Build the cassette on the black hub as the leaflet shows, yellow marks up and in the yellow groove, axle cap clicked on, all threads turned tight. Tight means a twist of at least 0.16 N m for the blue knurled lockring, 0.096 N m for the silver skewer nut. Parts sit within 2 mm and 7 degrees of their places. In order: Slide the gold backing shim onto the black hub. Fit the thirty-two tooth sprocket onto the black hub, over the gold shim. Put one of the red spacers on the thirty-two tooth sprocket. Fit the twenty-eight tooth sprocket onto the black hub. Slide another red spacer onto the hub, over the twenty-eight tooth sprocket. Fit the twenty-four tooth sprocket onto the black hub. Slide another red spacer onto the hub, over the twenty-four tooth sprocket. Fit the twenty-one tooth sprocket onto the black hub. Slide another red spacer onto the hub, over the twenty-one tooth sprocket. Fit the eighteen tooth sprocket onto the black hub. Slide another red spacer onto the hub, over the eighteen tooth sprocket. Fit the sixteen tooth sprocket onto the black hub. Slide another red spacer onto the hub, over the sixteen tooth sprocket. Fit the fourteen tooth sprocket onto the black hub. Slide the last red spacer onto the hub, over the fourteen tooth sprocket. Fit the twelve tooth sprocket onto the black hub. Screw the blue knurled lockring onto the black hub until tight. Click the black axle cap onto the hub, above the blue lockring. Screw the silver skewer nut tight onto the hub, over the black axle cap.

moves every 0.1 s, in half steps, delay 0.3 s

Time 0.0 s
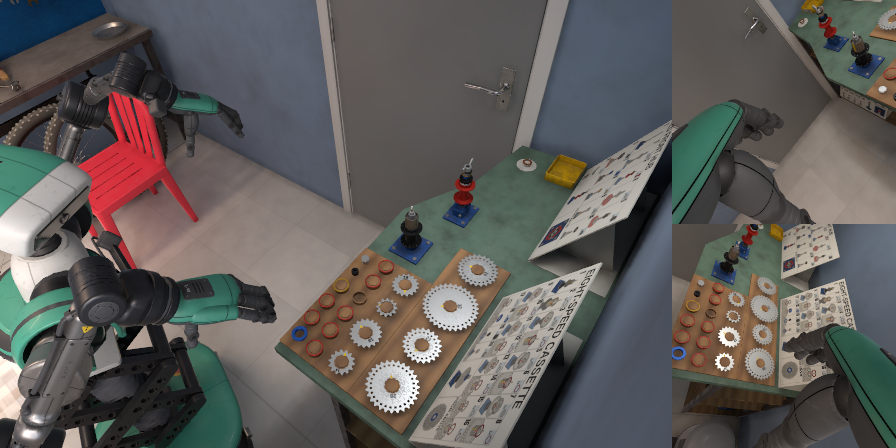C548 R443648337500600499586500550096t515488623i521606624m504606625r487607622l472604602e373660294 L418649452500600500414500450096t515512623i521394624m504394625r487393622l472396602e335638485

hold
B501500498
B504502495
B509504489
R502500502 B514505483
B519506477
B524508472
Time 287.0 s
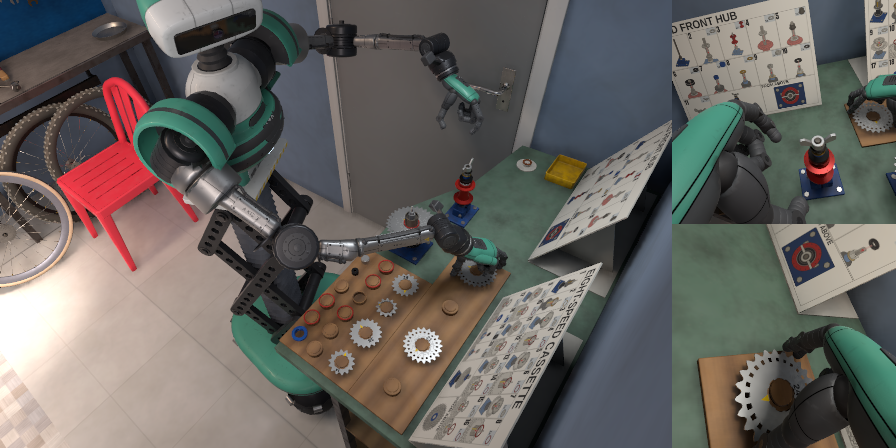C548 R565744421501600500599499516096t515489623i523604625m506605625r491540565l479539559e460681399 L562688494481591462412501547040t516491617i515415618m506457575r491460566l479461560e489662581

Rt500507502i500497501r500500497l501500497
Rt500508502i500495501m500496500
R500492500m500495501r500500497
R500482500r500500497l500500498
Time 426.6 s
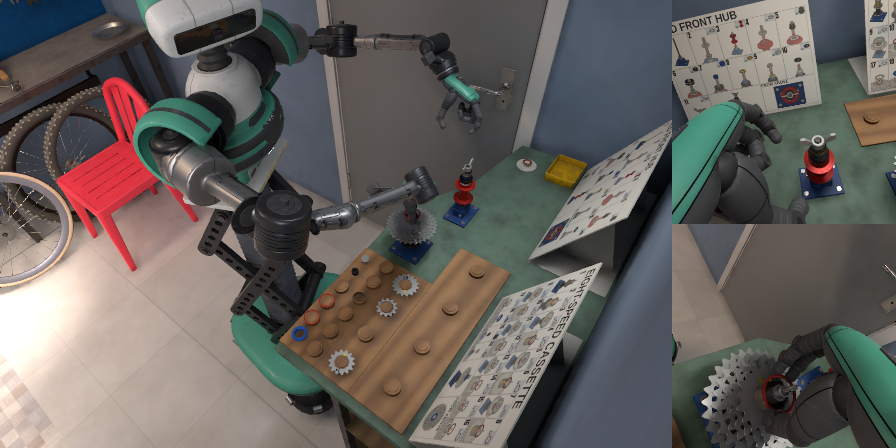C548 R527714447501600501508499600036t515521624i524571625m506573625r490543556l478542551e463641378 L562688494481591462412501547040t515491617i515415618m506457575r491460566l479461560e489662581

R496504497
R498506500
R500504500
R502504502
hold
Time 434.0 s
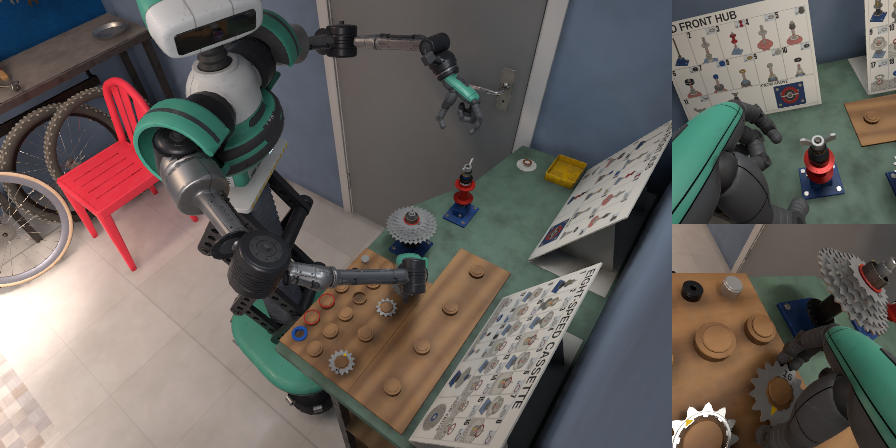C548 R519743412501600503509497600066t515506625i524587626m506588626r490540565l478539559e450656369 L562688494481591462412501547040t515491617i515415618m506457575r491460566l479461560e489662581

R500484500l500500498
R500478500500508500500r500500497l500500498
R500474500500518502500
R498464498500528502500t499506500r500501498l500501498e479468478
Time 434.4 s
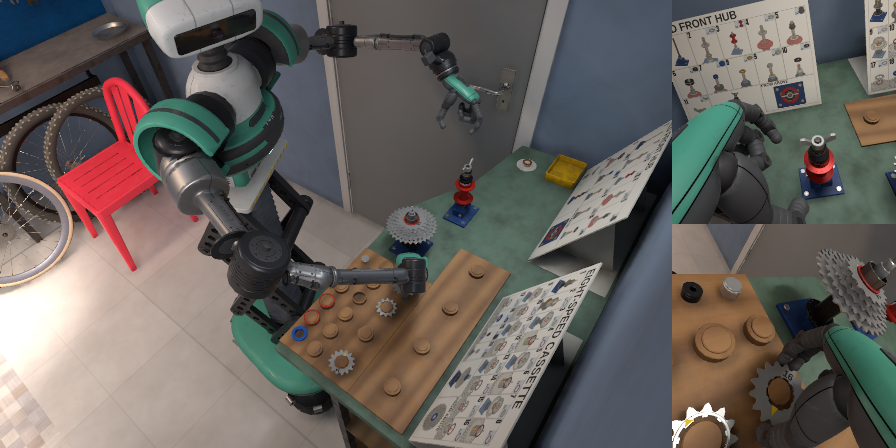C548 R519743412501600503509497600064t515507625i524586626m506587625r490540562l479539556e450656369 L562688494481591462412500547040t515491617i515415618m506457575r491460566l479461560e489662581

R498454500500534500500
R500446502500538500500
R499448504500540500500
R501446506500540500500
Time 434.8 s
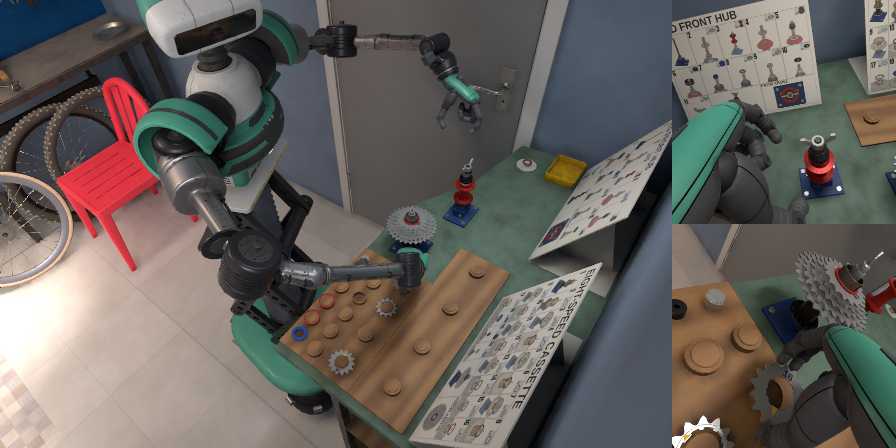C548 R519738412500600502520498598064t515507625i524586626m506587625r490540559l479540554e447652366 L562688494481591462412500547040t515491617i515415618m506457575r491460566l479461560e489662581

R503446509500540500500
R504450513500540500500e484454489
R504454515500540500500e491448494
R505454519502538500500e494450497
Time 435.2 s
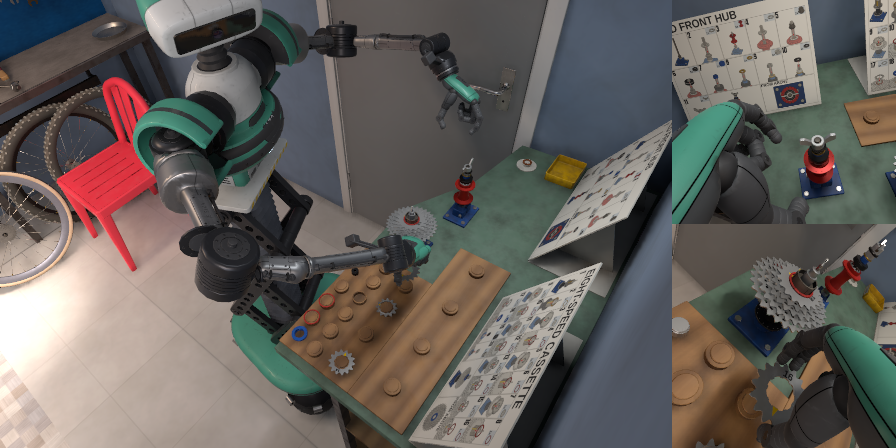C548 R519726413501600502549498587064t514507625i524586626m506587625r490541559l478541553e441644361 L562688494481591462412500547040t515491617i515415618m506457575r491460566l479461560e489662581

R505454521502538500500e498462502
R504458525500540502500e502472502
R506454525500540502500t501506500r499501499e503468505
R505460529500540502500e511474508
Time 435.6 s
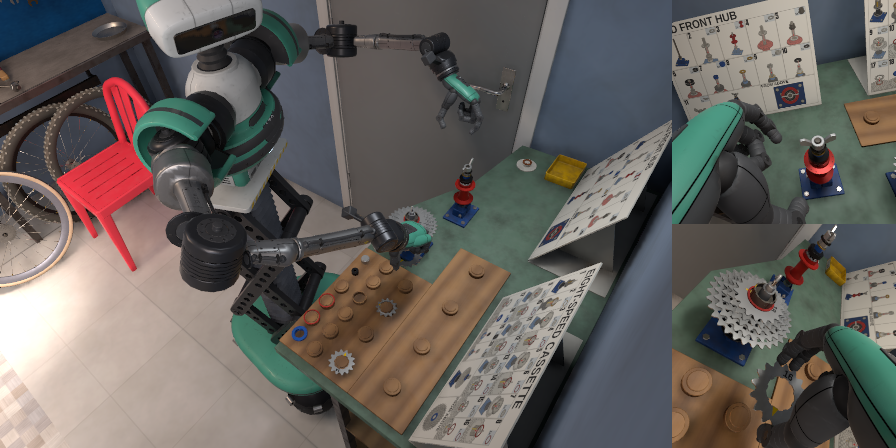C548 R520716416502600502571497570064t514507625i524586626m506587625r490541559l478541553e438634360 L562688494481591462412501547040t515491617i515415618m506457575r491460566l479461560e489662581

R507466532500540502500
R510470534500540500500
R510474536500540500500
R509480540500540500500
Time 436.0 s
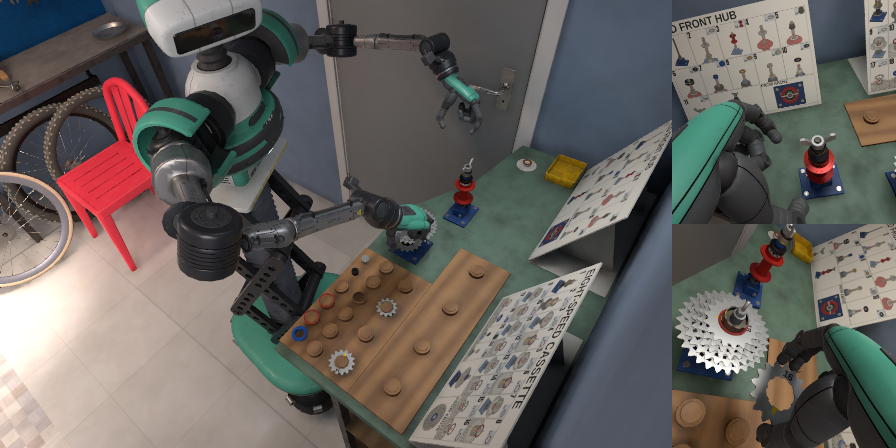C548 R521709421501600501586499550064t515507625i524586626m506587625r490542558l478541553e439628360 L562688494481591462412501547040t515491617i515415618m506457575r491460566l479461560e489662581

R511484544500540500500
R510490546500540500500
R510496548498540500500e558494542
R512498549498540500500
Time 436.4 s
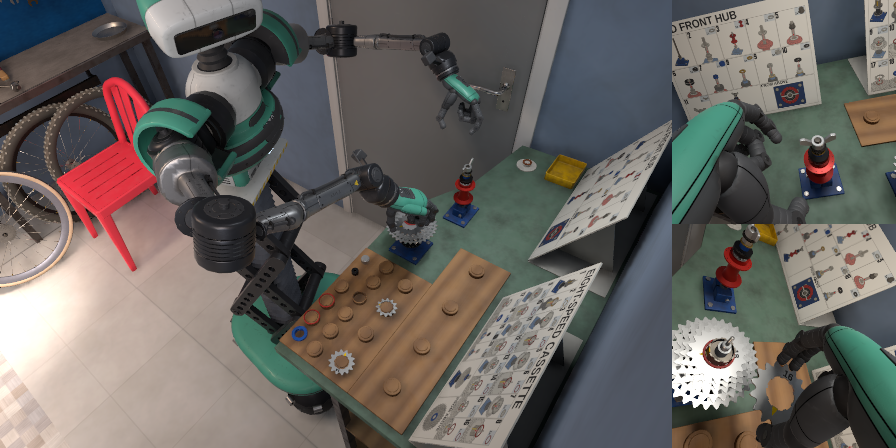C548 R523703429501600501598499521064t515507625i524586626m506587625r490542558l478541553e444627363 L562688494481591462412501547040t515491617i515415618m506457575r491460566l479461560e489662581

R511502544500540500500
R510504538500540500500
R507512532500540500500
R506522527500538500500
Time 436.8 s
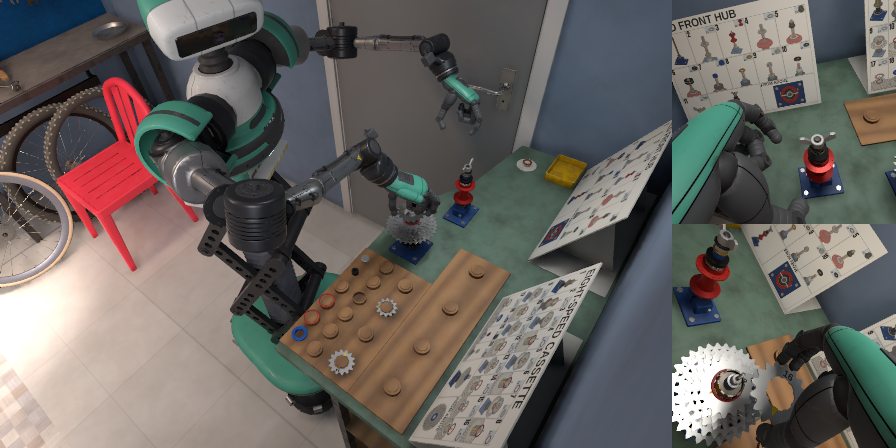C548 R525702438501600500600499496064t515507625i524586626m506587625r490542558l478541553e456627371 L562689494480591462412500547040t515491617i515415618m506457575r491460566l479461560e489663581

R506532523500538500500
R503540517500538502500e536524549
R501542508498536502500e531522546
R500534502498528500500
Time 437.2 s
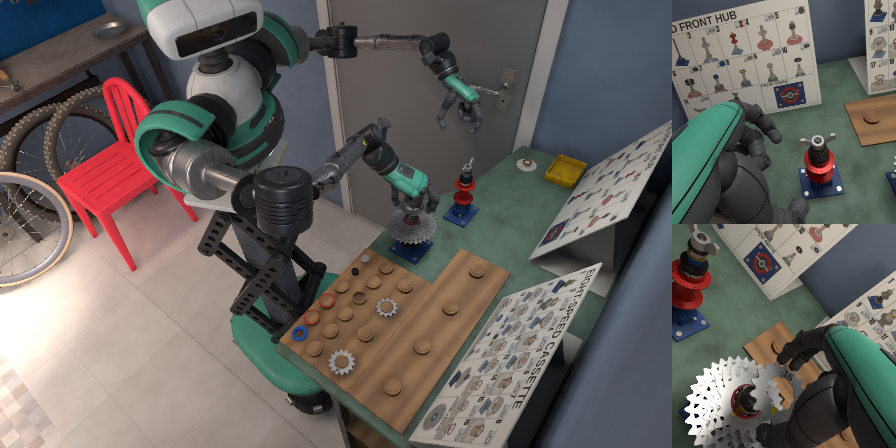C548 R527706445501600500593499464064t515507625i524586626m506587625r490542558l478541553e466630381 L562688494481591462412501547040t515491617i515415618m506457575r491460566l479461560e489663581

R498528500500518500500
R500510500500510498500
hold
hold
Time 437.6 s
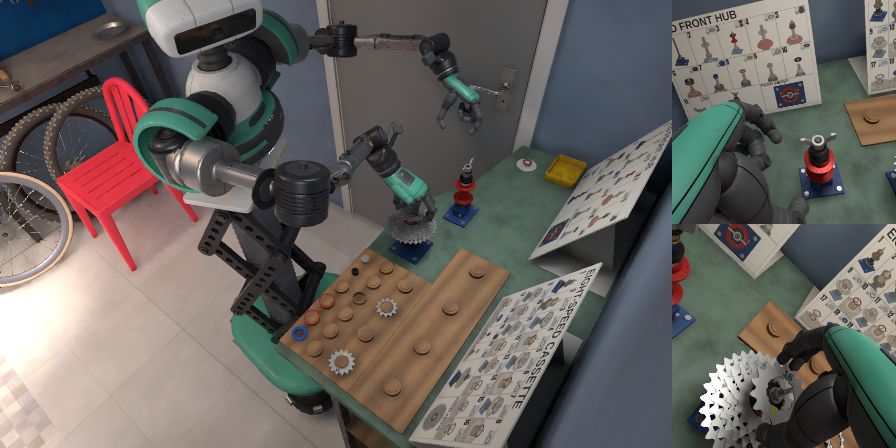C548 R528714447500600499583500444064t515507625i524586626m506587625r490542558l478541553e472635390 L562689494480591462412500547040t515491617i515415618m506457575r491460566l479461560e489662581

hold
R500502502
R498504502
R498506502500500498500
R497504504
R498504502
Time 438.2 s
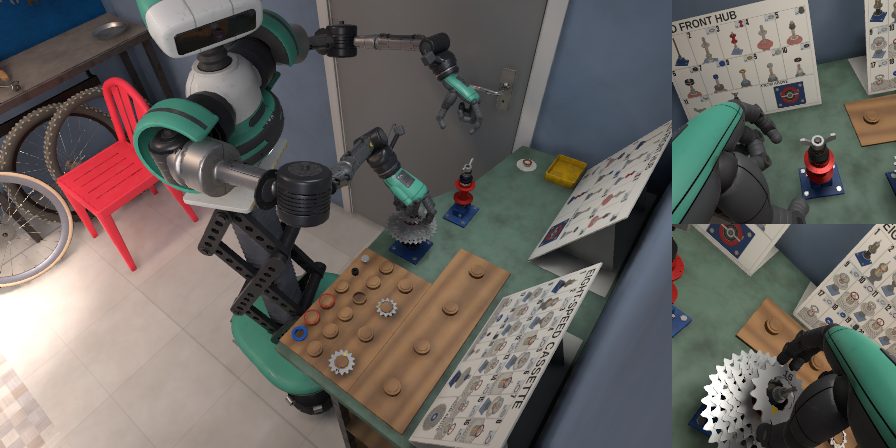C548 R528714447500600499581499442064t515507625i524586626m506587625r490542558l478541553e473636391 L562688494481591462412501547040t515491617i515415618m506457575r491460566l479461560e489662581

R500502502
R500502500
R500502500
hold
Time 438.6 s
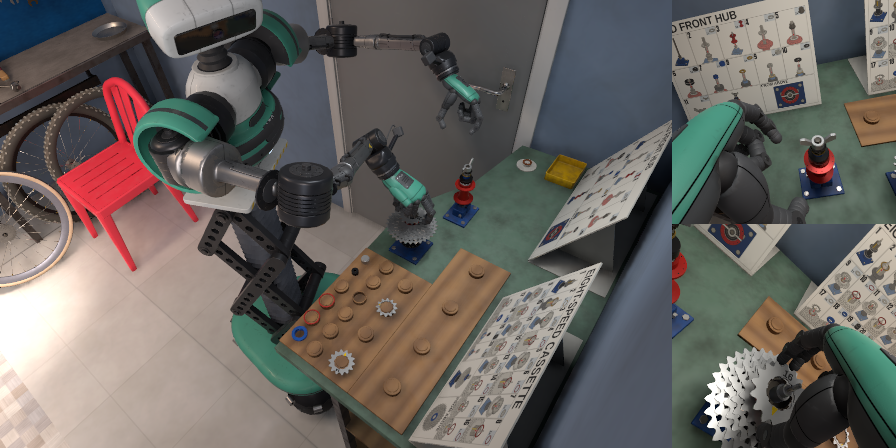C548 R527715448501600499581499442064t515507625i524586626m506587625r490542558l478541553e473637391 L562688494481591462412501547040t515491617i515415618m506457575r491460566l479461560e489662581

R500500498
R500500498
R500502500
hold
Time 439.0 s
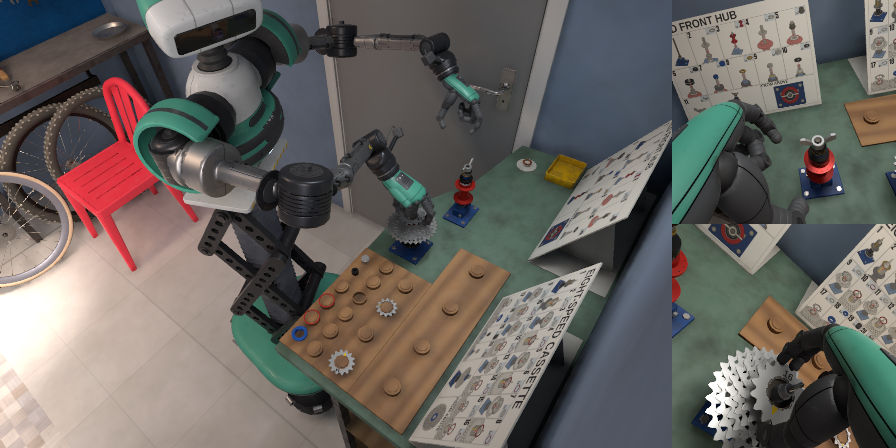C548 R527716448501600499581499442064t515507625i524586626m506587625r490542558l478541553e473637391 L562688494481591462412501547040t515491617i515415618m506457575r491460566l479461560e489662581

hold
hold
R500502500
R500504500
hold
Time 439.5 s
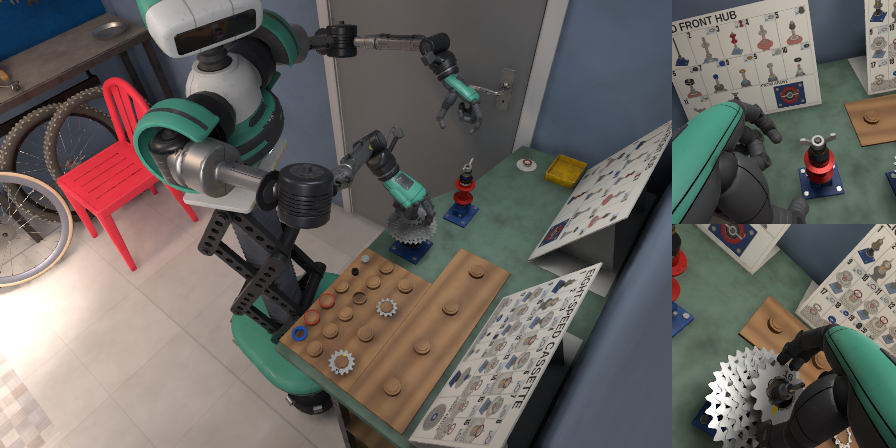C548 R528717448501600499581498442064t515507625i524586626m506587625r490542558l478541553e473637391 L562688494481591462412501547040t515491617i515415618m506457575r491460566l479461560e489662581

hold
hold
R498500500t500503500i500498500m500499500
Rt500499500i500499500m500499500
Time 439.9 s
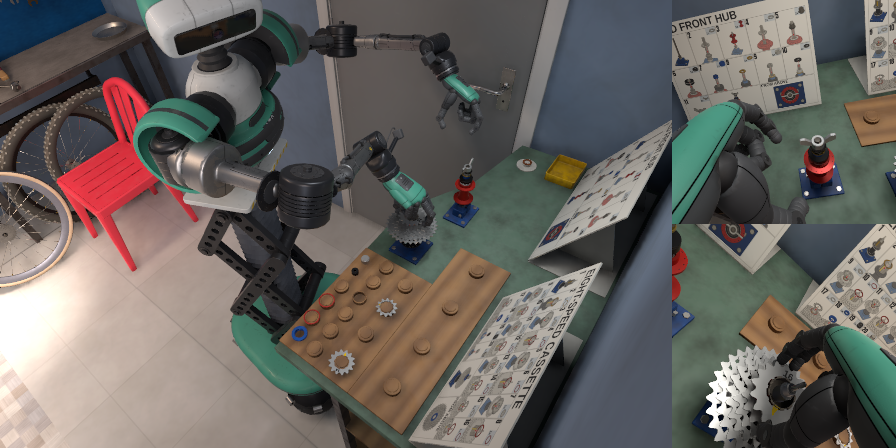C548 R528717448501600499581498442064t515507625i524586626m506587625r490542558l478541553e473638391 L562688494481591462412501547040t515491617i515415618m506457575r491460566l479461560e489662581

Ri500501500m500501500
R500500500t500498500i500502500m500502500
Rt500498500i500503500m500503500
Rt500497500i500503500m500503500
Rt500496500i500505500m500504500r500500502l500500502
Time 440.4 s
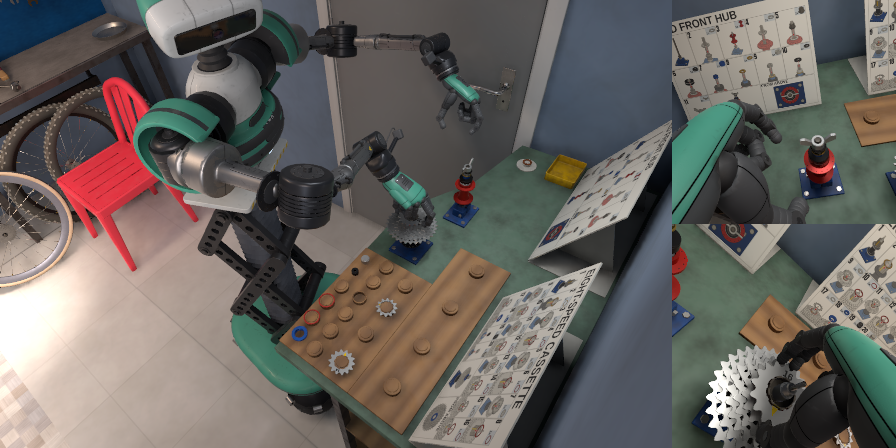C548 R527717448501600499581498442066t515506625i524586626m506587625r490542558l478541553e473638391 L562688494481591462412501547040t515491617i515415618m506457575r491460566l479461560e489662581

hold
Ri500503500r501497504l501498503
Rt500499500m500501500r501497504l501498503
Rr500498504l501499503
